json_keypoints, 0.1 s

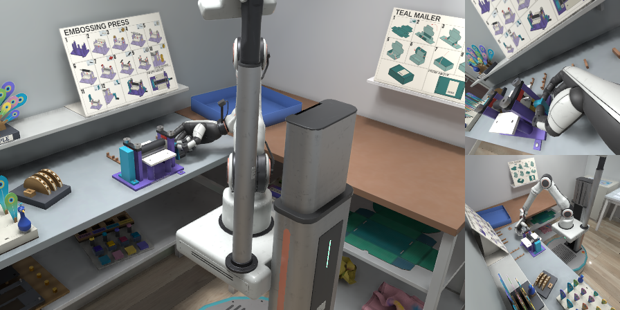R 521 -106 59, 2 92 -38, 99 -6 -10, 5, tips 27 46 154, 26 82 157, 9 64 89, -15 61 79, -31 60 72. Base. Camera -752 971 889, 60 -66 -46, -73 -68 2
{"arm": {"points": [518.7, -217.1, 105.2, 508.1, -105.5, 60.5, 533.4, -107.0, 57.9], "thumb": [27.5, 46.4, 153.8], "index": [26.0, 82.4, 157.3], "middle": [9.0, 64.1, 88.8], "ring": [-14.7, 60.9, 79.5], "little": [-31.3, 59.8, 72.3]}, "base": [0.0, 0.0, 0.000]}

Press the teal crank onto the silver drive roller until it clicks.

{"arm": {"points": [518.5, -217.5, 105.3, 511.0, -106.0, 60.4, 530.9, -107.3, 58.3], "thumb": [28.5, 49.9, 152.8], "index": [26.5, 78.9, 156.3], "middle": [9.0, 64.1, 88.7], "ring": [-14.7, 60.9, 79.4], "little": [-30.5, 59.4, 72.5]}}
